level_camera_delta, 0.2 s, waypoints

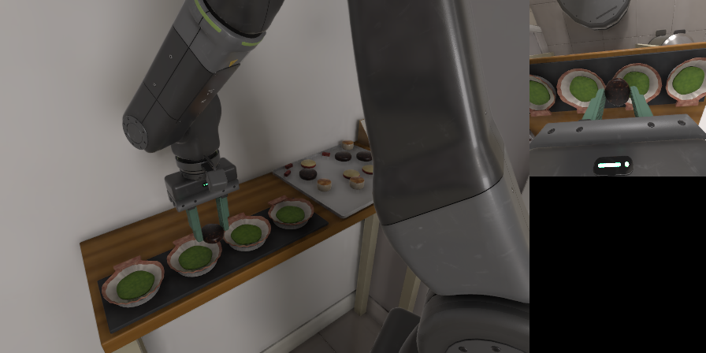R -119 367 464, 1 100 0, -84 1 -54, 41. Base. Camera 443, -3 49 87, 100 6 0

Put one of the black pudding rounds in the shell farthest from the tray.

R451501474499499501499 B500501500
